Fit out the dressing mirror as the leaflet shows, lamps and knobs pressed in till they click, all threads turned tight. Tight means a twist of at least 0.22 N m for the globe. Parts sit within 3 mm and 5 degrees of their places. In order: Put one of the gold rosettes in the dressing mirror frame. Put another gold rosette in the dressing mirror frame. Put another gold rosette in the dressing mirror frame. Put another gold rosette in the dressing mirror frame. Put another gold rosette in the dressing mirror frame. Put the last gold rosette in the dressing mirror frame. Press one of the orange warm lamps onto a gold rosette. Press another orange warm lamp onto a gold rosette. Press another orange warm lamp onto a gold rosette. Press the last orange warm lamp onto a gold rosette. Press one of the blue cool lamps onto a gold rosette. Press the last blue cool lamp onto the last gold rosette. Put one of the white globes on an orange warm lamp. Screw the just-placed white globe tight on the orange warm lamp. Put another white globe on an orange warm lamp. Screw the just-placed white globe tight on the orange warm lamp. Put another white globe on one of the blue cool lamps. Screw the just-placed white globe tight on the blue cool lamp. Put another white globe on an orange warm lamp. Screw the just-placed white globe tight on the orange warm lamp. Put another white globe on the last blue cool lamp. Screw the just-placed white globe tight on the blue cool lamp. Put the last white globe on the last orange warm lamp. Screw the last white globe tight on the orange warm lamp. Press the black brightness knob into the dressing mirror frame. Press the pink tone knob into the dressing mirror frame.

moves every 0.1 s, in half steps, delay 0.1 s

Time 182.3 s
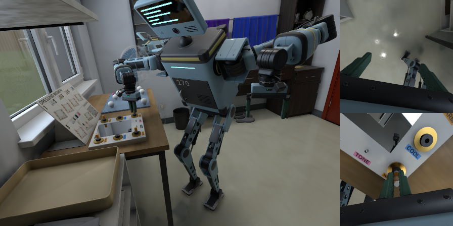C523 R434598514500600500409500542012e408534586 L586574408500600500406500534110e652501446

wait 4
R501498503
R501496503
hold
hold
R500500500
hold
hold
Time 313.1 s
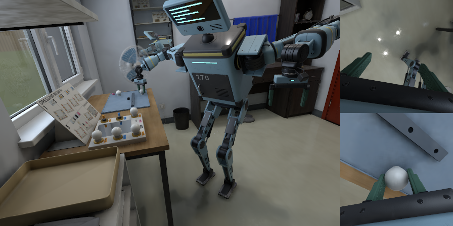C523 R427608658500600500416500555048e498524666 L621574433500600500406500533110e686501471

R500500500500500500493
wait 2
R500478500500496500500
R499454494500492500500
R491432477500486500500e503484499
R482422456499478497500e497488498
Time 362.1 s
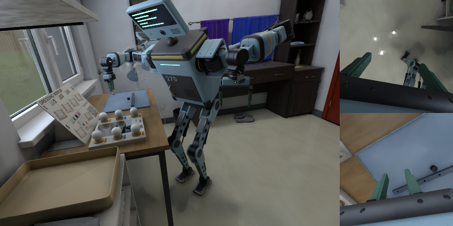C523 R382579595499600500505500600038e419521663 L569574445500600500406500534110e635501483

R555518596501476498500e606464551
R557528593501478498500
R555542582501480498500
R548554567501484498500
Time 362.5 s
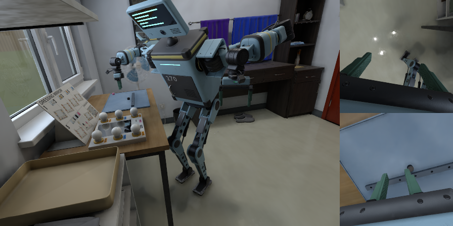C523 R393583616500600500487500599038e441512674 L569574444500600500406500533110e635501483

R532554542500490500500e539496510
R515546520500494500500e511506505
R505526506
R502508501
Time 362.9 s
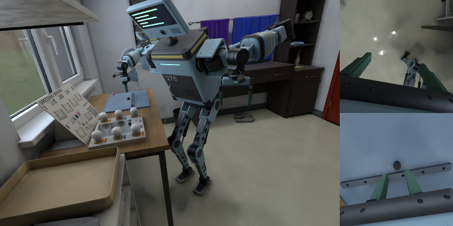C523 R400594626500600499479501598038e451510677 L570574445500600500406500533110e635500483

R500500500
hold
R498504499
R500520500
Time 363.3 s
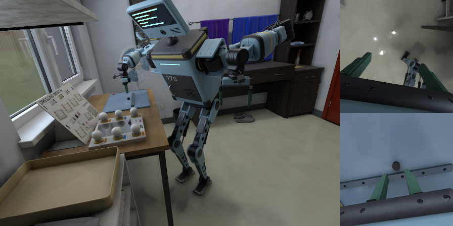C523 R400596626500600500479500598038e450510676 L569574445500600500406500534110e635500483

R500538500
R502554501
R502562501e473518496
R500552500
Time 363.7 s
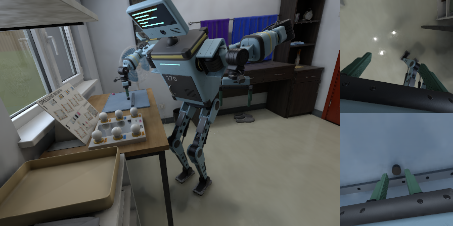C523 R400605627500600500479500598038e447511676 L569574444500600500406500534110e635500483

R498534499
R500516500
R503506499
hold
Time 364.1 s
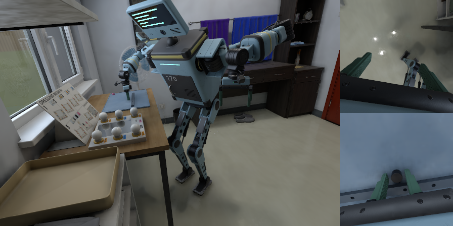C523 R400611627500600500479500598038e443514675 L569574444500600500406500534110e635500483

hold
R497500501500500500462
hold
R500500500
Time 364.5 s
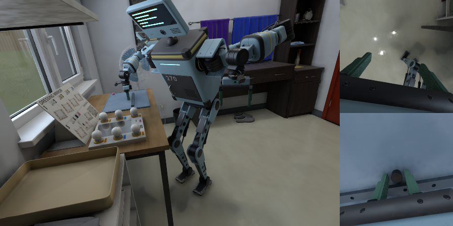C523 R400611627500600500479500598023e442514675 L569574444500600500406500533110e635500483

hold
hold
hold
R500478500
R498454496
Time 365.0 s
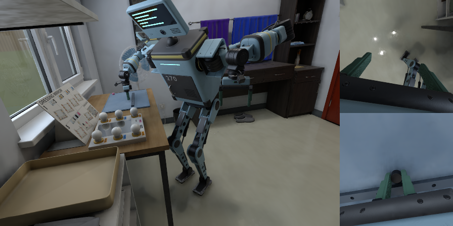C523 R400611627500600500479500598023e442514675 L569574444500600500406500534110e635500483

R497430483e524490507
R494414467e513496502
R490418444e487502498
R489430424500500500500
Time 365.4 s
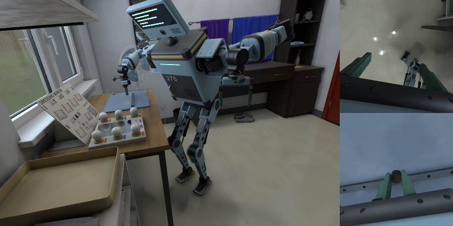C523 R399595622500600500479500598023e445512675 L570574445500600500406500534110e635501483

R487446406
R488462397
R492476392
R496488390
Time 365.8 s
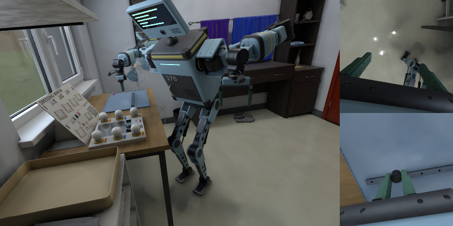C523 R397585604500600500479500598023e433516671 L569574444500600500406500533110e635500483

R498496390
R501500389497500501500
R506500390
R510500390
